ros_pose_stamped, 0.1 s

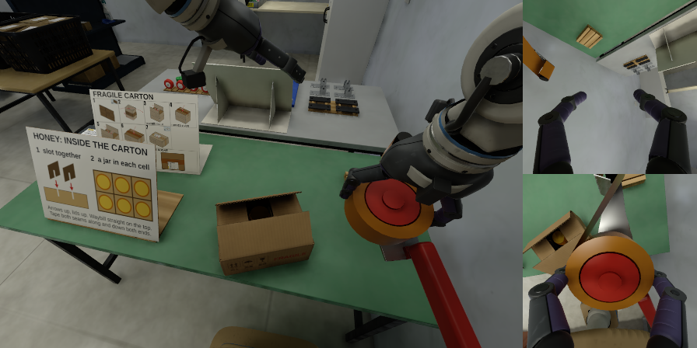R 316 -145 357, 25 -3 -97, -27 -96 -5, 99, tips 0 -58 147, 0 57 147. L 463 44 496, 61 -49 -62, 65 76 4, 71, tips 0 44 146, 0 -44 147. Base. Camera 99 11 627, 68 11 -72, 16 -99 0
right_pose: {position: {x: 0.3164, y: -0.1450, z: 0.3571}, orientation: {x: -0.982, y: 0.138, z: -0.127, w: 0.005}}
right_gripper: {position: 0.0990}
right_thumb: {thumb_x: 0.0000, thumb_y: -0.0583, thumb_z: 0.1466}
right_index: {index_x: 0.0000, index_y: 0.0574, index_z: 0.1468}
left_pose: {position: {x: 0.4628, y: 0.0438, z: 0.4963}, orientation: {x: 0.321, y: 0.840, z: -0.136, w: 0.416}}
left_gripper: {position: 0.0713}
left_thumb: {thumb_x: 0.0000, thumb_y: 0.0443, thumb_z: 0.1463}
left_index: {index_x: 0.0000, index_y: -0.0436, index_z: 0.1468}
base: {forward: 0.0000, left: 0.0000, turn_left: 0.000}

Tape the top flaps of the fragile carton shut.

right_pose: {position: {x: 0.3169, y: -0.1463, z: 0.3576}, orientation: {x: -0.982, y: 0.138, z: -0.126, w: 0.004}}
right_gripper: {position: 0.0844}
right_thumb: {thumb_x: 0.0000, thumb_y: -0.0318, thumb_z: 0.1466}
right_index: {index_x: 0.0000, index_y: 0.0154, index_z: 0.1428}
left_pose: {position: {x: 0.4639, y: 0.0425, z: 0.4957}, orientation: {x: 0.321, y: 0.840, z: -0.136, w: 0.416}}
left_gripper: {position: 0.0718}
left_thumb: {thumb_x: 0.0000, thumb_y: 0.0441, thumb_z: 0.1463}
left_index: {index_x: 0.0000, index_y: -0.0436, index_z: 0.1470}
base: {forward: -0.0184, left: 0.0452, turn_left: -0.074}
